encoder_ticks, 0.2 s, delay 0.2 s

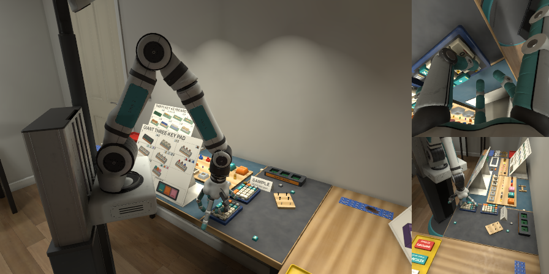R joints 9 19 137 14 32 -148, 382 -17 35, -10 14 -98, -59 78 18, 42, tips 0 -19 138, 108 -35 133, 20 27 147, -20 27 146, -113 -37 129. Torso joints 668. Base. Camera 135 -813 644, 26 91 -34, 96 -28 -2
2147,2261,3606,2205,2415,365,42,0,-19,138,108,-35,133,20,27,147,-20,27,146,-113,-37,129,668,0,0,2048

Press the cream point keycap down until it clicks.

2143,2253,3612,2215,2433,360,67,0,-58,151,112,-36,129,20,27,146,-20,28,146,-112,-37,129,666,0,0,2048
